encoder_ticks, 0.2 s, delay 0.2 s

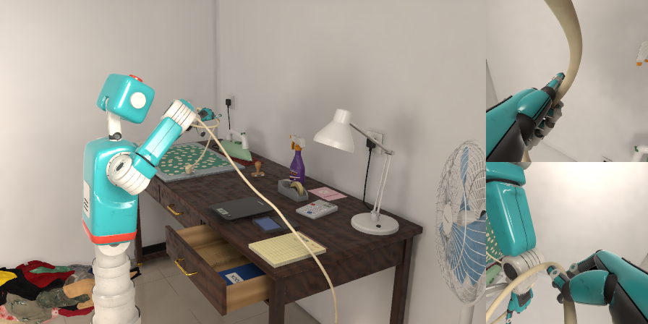R joints 141 -4 -109 79 61 1 16, 354 221 533, 73 55 -40, -46 83 31, 0, tips 29 31 77, 14 26 80, 2 17 75, -7 28 37, -14 28 33. L joints 70 38 -19 65 9 -30 -3, 552 354 471, 73 54 -43, -61 22 -76, 0, tips 40 -65 52, 15 -31 38, 3 -29 35, -8 -28 31, -19 -28 31. Torso joints 308. Camera -281 -1344 832, 48 83 -28, 87 -50 0
3650,2005,803,2944,2746,2059,2235,0,29,31,77,14,26,80,2,17,75,-7,28,37,-14,28,33,2848,2483,1830,2793,2151,1703,2016,0,40,-65,52,15,-31,38,3,-29,35,-8,-28,31,-19,-28,31,308

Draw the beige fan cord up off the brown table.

3683,2203,807,3147,2725,2055,2223,0,15,46,70,11,19,76,2,17,75,-7,28,37,-14,28,33,2799,2397,1855,2971,2003,1536,2082,0,42,-64,53,15,-33,36,3,-31,34,-8,-31,31,-19,-29,31,308
